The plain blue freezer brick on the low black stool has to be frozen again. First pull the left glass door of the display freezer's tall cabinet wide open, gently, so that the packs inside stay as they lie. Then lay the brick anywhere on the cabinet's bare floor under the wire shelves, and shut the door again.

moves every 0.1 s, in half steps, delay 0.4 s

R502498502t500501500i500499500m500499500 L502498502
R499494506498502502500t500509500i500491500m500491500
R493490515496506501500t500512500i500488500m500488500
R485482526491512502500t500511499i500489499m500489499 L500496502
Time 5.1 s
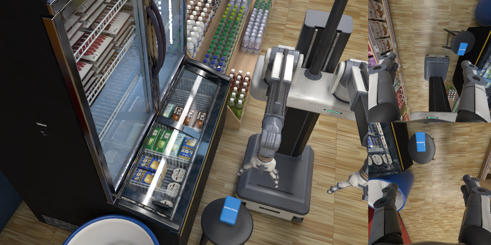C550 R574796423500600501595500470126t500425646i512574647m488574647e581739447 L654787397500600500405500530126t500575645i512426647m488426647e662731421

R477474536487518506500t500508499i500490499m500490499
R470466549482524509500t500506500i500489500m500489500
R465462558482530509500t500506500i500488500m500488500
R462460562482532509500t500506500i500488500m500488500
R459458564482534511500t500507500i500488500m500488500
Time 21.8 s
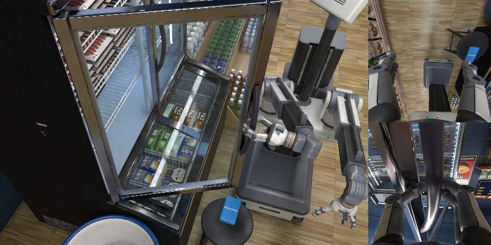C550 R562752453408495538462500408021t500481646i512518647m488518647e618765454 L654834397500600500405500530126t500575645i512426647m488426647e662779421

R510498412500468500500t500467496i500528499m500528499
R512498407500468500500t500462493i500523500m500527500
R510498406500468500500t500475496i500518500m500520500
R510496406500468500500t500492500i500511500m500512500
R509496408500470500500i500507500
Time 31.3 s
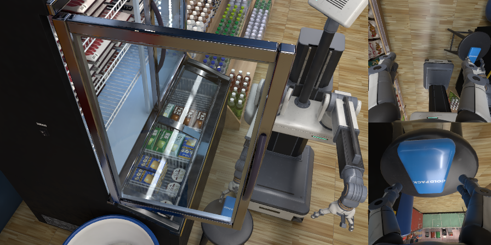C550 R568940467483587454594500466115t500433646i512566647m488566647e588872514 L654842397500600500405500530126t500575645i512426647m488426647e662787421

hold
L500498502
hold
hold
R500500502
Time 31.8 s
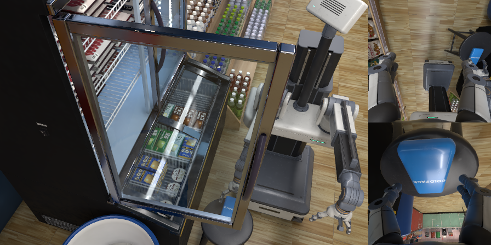C550 R568940467483587454594500466116t500433646i512566647m488566647e588873514 L654847397500600500405500530126t500575645i512426647m488426647e662792420

R502510502498500502500
R502522502
R502534502495500503500
R502536502493500503500
R502528502
R500516502
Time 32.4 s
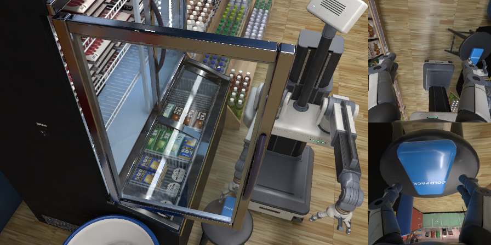C550 R568943467483586453594500466116t500433646i512566647m488566647e589875515 L654847397500600500405500530126t500575645i512426647m488426647e662792420

R500508502
hold
hold
R502496502t500505500i500496500m500497500
R502494502t500506500i500495500m500496500
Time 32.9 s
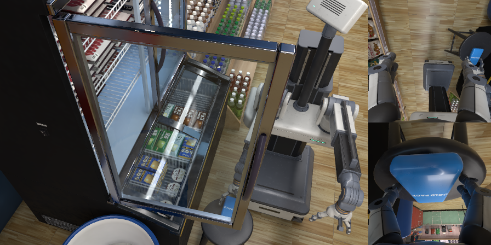C550 R569949467482585450594500466116t500433646i512566647m488566647e589881515 L654847397500600500405500530126t500575645i512426647m488426647e662792420

R500494500i500495500
Ri500495500m500496500
R500496500t500501500m500496500
Rt500501500i500498500
Ri500497500
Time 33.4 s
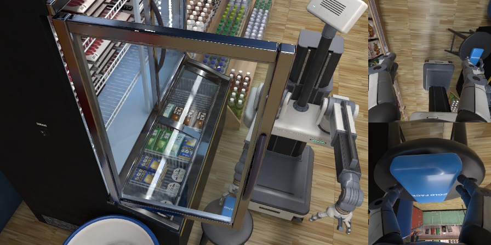C550 R569948467482585450594500466105t500439646i512561647m488562647e589881516 L654847397500600500405500530126t500575645i512426647m488426647e662792420

Rt500501500i500496500m500498500
Rt500509500i500488500m500490500
Rt500511500i500488500m500489500
Rt500510500i500490500m500489500
Rt500501500i500496500m500499500
Rt500513500i500487500m500491500
Rt500526499i500478499m500482499
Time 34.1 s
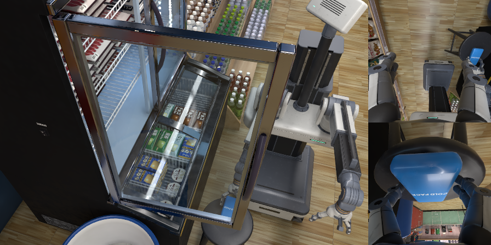C550 R569948467482585450594500466088t500446646i512550646m488551647e589880515 L654847397500600500405500530126t500575645i512426647m488426647e662792420

Rt500530498i500475498m500478499
R500496502t500533496i500471496m500475497
R500484500t500533495
R498468500
R493452495502500500500
R483440491504500499500
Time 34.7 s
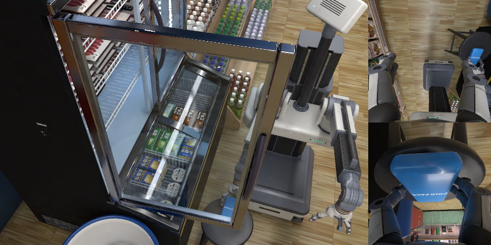C550 R569948467482585450594500466084t500447646i512548647m488548647e589880516 L654847397500600500405500530126t500575645i512426647m488426647e662792420

R468424486509504496500
R456412488511506494500
R448404494511508494500
R444402506511510496500
R438404517509514498500
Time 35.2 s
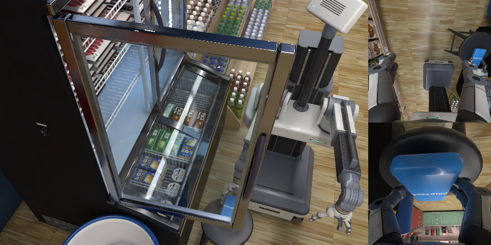C550 R565936465483587454594500465084t500448645i512548646m488548647e586870513 L654847397500600500405500530126t500575645i512426647m488426647e662792420

R434408524506516499500
R433412530502518498500
R432416536502518500500
R430422546500520500500
R427428551500520502500
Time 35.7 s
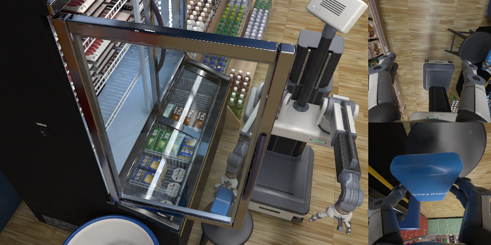C550 R552915467483592464590500457084t500448645i512548646m488548647e574850510 L654847397500600500405500530126t500575645i512426647m488426647e662792420

R426436557498522502500
R427442562497522504500
R426448567497524504500
R426452569497524504500
R425456571497524504500
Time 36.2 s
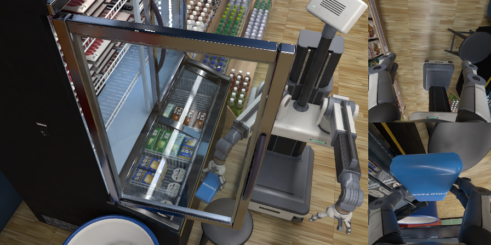C550 R531894479477592468580500441084t500448645i512548646m488548647e563835517 L654847397500600500405500530126t500575645i512426647m488426647e662792420

R425458573497524506500
R425462575497524506500
R426466578497524506500
R426468578497526506500
R426468578499526506500
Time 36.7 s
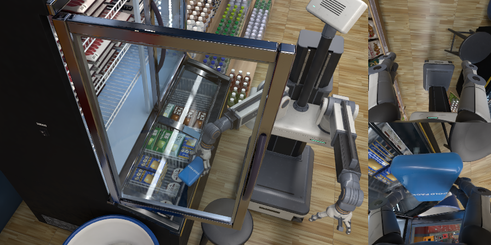C550 R513884495469591471568500427084t500448645i512548646m488548647e551827528 L654847397500600500405500530126t500575645i512426647m488426647e662792420

R424470577499524506500
R424472577497522506500
R424472577497524506500
R424474577499524506500
R422476577499522506500
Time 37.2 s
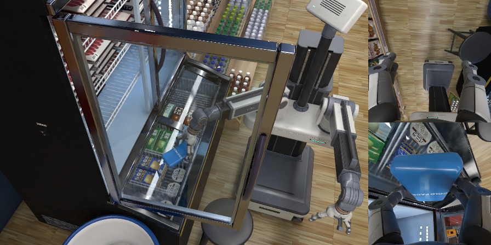C550 R490875516459589478548500412084t500448645i512548646m488548647e539822540 L654847397500600500405500530126t500575645i512426647m488426647e662792420

R420478577499522508500
R419480572499522508500
R418482570499522506500
R414484567499520506500
R410488564501518506500
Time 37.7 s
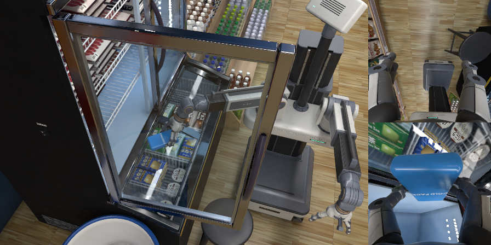C550 R471871534453587484532500405084t500448645i512548646m488548647e523819552 L654847397500600500405500530126t500575645i512426647m488426647e662792420

R406494557501518506500
R405500551501516504500
R405506539499512504500
R409512528499508504500
R422514516499506504500
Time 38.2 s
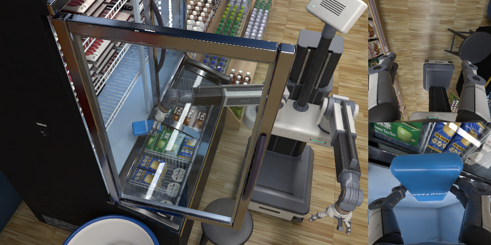C550 R448868551447584493514500401084t500448645i512548646m488548647e503818561 L654847397500600500405500530126t500575645i512426647m488426647e662792420

R435514508
R445514502
R449514499
R464510497
R480504498
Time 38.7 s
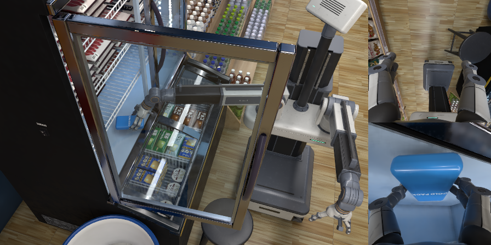C550 R423873559445583497505500400084t500448645i512548646m488548647e482822564 L654847397500600500405500530126t500575645i512426647m488426647e662792420

R494498501
R500494500
hold
hold
hold
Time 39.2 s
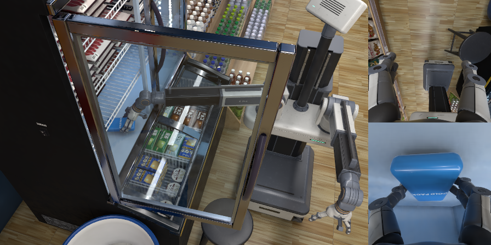C550 R414876559444583497505500400084t500448645i512548646m488548647e473825564 L654847397500600500405500530126t500575645i512426647m488426647e662792420

hold
R504492501
hold
hold
hold
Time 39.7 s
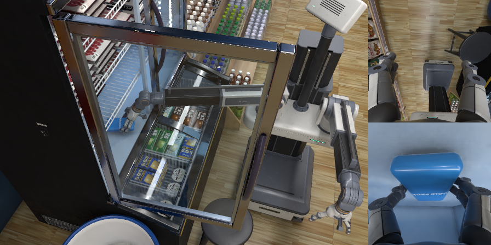C550 R414876559444583497505500400084t500448645i512548646m488548647e474825563 L654847397500600500405500530126t500575645i512426647m488426647e662792420

R502496500
R502500500
R504504503
R504506503
R502506500
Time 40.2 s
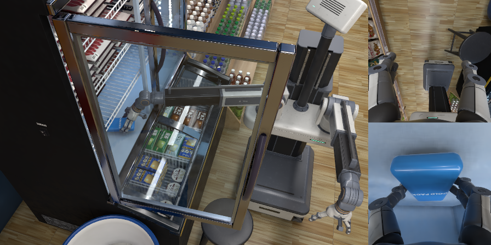C550 R414876559444583497505500400084t500448645i512548646m488548647e474825563 L654847397500600500405500530126t500575645i512426647m488426647e662792420

R502504500
R502504500
R502494500
hold
R502494500
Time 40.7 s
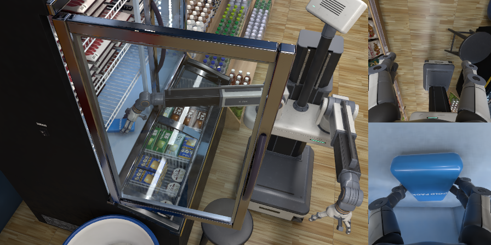C550 R414879559444583497505500400084t500448645i512548646m488548647e474828563 L654847397500600500405500530126t500575645i512426647m488426647e662792420

hold
hold
hold
R502496500t500526498i500477497m500480498
Rt500510500i500491500m500492500
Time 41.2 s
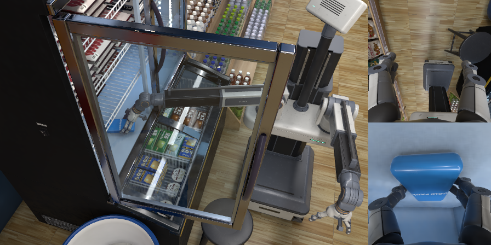C550 R414879559444583497505500400084t500448645i512548646m488548647e474828563 L654847397500600500405500530126t500575645i512426647m488426647e662792420

Rt500499500i500501500m500501500
Rt500498500i500502500m500502500
Rt500498500i500503500m500503500
R502496502t500497500i500504500m500504500
Rt500490500i500510500m500511500
Rt500486500i500518500m500518500
Rt500486501i500515501m500518500
Rt500492501i500511500m500512499
Ri500506500
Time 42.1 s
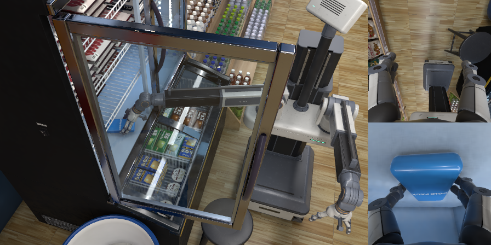C550 R414879559444583497505500400093t500443645i512553646m488553647e474828564 L654847397500600500405500530126t500575645i512426647m488426647e662792420

Rt500497500m500502500
Ri500502500
hold
R504494501
R512486500
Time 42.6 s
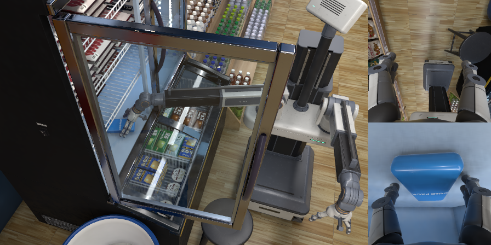C550 R414879559444583497505500400126t500427646i512573647m488573647e474828564 L654847397500600500405500530126t500575645i512426647m488426647e662792420

R522472502
R535456500
R549442501
R562432493
R572426487500500502500
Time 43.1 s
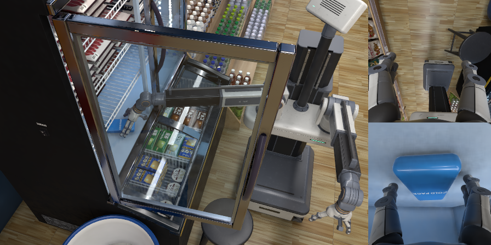C550 R416877559444583497505500400126t500425646i512574647m488574647e476826564 L654847397500600500405500530126t500575645i512426647m488426647e662792420

R578428474501498504500
R584430465501496504500
R586432455499496504500
R587436451499496504500
R586440445499496506500
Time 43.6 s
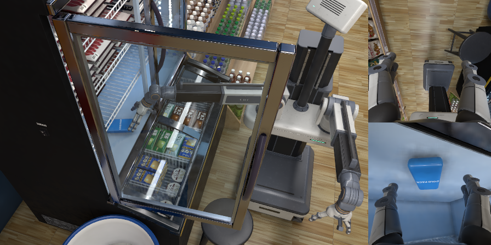C550 R432860556443582497506500400126t500425646i512574647m488574647e492813562 L654847397500600500405500530126t500575645i512426647m488426647e662792420

R586444441499496506500
R585448437499494508500
R586450435499494508500
R584452432499494508500
R584454432499494508500
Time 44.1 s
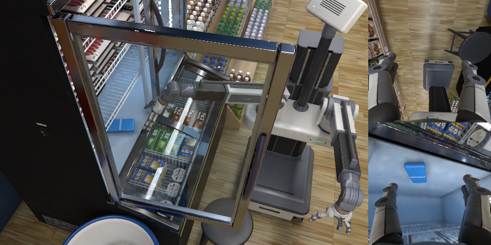C550 R456843541438578494510500400126t500425646i512574647m488574647e516802552 L654847397500600500405500530126t500575645i512426647m488426647e662792420

R584454432499494508500
R584454432499494508500
R582456430499494508500
R583458428499494508500
R583456428499494508500
